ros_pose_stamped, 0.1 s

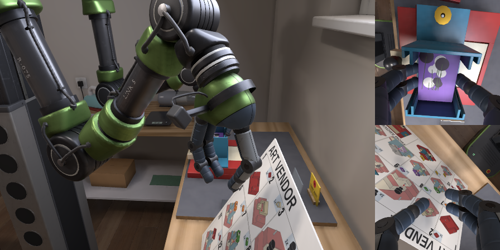R 482 -369 276, 0 0 -100, -75 67 0, 23, tips 0 -21 145, 12 19 146, -12 19 146. L 458 109 111, -1 1 -100, 100 -3 -1, 49, tips 0 33 145, 12 -33 146, -12 -33 147. Base. Camera 481 -717 506, -13 91 -39, 99 12 -5
right_pose: {position: {x: 0.4823, y: -0.3688, z: 0.2759}, orientation: {x: 0.408, y: -0.913, z: -0.001, w: 0.001}}
right_gripper: {position: 0.0229}
right_thumb: {thumb_x: 0.0000, thumb_y: -0.0207, thumb_z: 0.1454}
right_index: {index_x: 0.0115, index_y: 0.0193, index_z: 0.1465}
right_middle: {middle_x: -0.0115, middle_y: 0.0194, middle_z: 0.1465}
left_pose: {position: {x: 0.4578, y: 0.1087, z: 0.1111}, orientation: {x: -0.716, y: -0.698, z: 0.002, w: 0.005}}
left_gripper: {position: 0.0491}
left_thumb: {thumb_x: 0.0000, thumb_y: 0.0331, thumb_z: 0.1451}
left_index: {index_x: 0.0115, index_y: -0.0331, index_z: 0.1463}
left_middle: {middle_x: -0.0115, middle_y: -0.0330, middle_z: 0.1465}
base: {forward: 0.0000, left: 0.0000, turn_left: 0.000}

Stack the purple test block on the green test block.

right_pose: {position: {x: 0.4825, y: -0.3687, z: 0.2758}, orientation: {x: 0.408, y: -0.913, z: -0.001, w: 0.001}}
right_gripper: {position: 0.0230}
right_thumb: {thumb_x: 0.0000, thumb_y: -0.0206, thumb_z: 0.1455}
right_index: {index_x: 0.0115, index_y: 0.0196, index_z: 0.1466}
right_middle: {middle_x: -0.0115, middle_y: 0.0196, middle_z: 0.1466}
left_pose: {position: {x: 0.4588, y: 0.1083, z: 0.0965}, orientation: {x: -0.716, y: -0.698, z: 0.001, w: 0.004}}
left_gripper: {position: 0.0336}
left_thumb: {thumb_x: 0.0000, thumb_y: 0.0218, thumb_z: 0.1429}
left_index: {index_x: 0.0115, index_y: -0.0236, index_z: 0.1445}
left_middle: {middle_x: -0.0115, middle_y: -0.0235, middle_z: 0.1447}
base: {forward: -0.0001, left: -0.0002, turn_left: 0.000}
